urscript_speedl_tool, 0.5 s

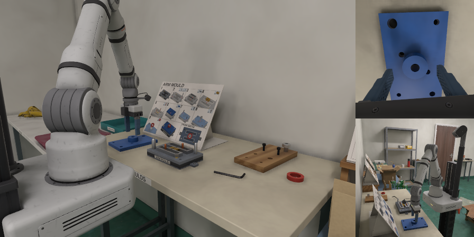R -210 282 1055, 0 100 -1, 67 -1 -74, 72. Camera 344, 0 21 98, 100 2 0

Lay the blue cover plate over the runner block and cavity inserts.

speedl(in_tool([0.000, 0.000, 0.057, 0.00, 0.00, 0.00]), a=5)
rq_move(116)
